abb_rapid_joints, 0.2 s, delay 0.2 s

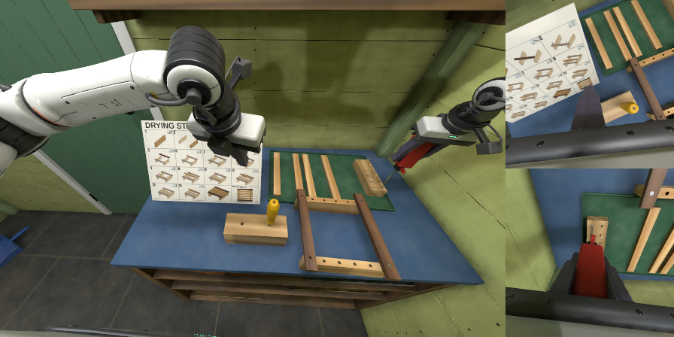R joints 91 59 -88 72 -97 74 -160, 612 -455 989, 34 -3 -94, 10 99 0, 42. L joints 95 30 -77 117 -104 93 70, 466 59 1070, 42 -11 -90, -25 -97 1, 0. Torso joints 386. Base. Head 5 45. Camera 151 7 1358, 70 6 -71, 9 -100 0
T_ROB_R: MoveAbsJ [91.2,58.9,-87.8,72.3,-97.1,74.2,-159.9], vmax, fine, tool0;
T_ROB_R: g_MoveTo 41.8;
T_ROB_L: MoveAbsJ [94.7,30.2,-77.1,116.6,-104.1,93.3,70.3], vmax, fine, tool0;
T_ROB_L: g_MoveTo 0.0;
Set_torso [386.3];
Set_base [0.0,0.0,0.0];
Set_head [5.1,44.9];

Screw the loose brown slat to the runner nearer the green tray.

T_ROB_R: MoveAbsJ [90.3,59.5,-88.0,72.9,-97.3,73.1,-159.7], vmax, fine, tool0;
T_ROB_R: g_MoveTo 31.8;
T_ROB_L: g_MoveTo 0.1;
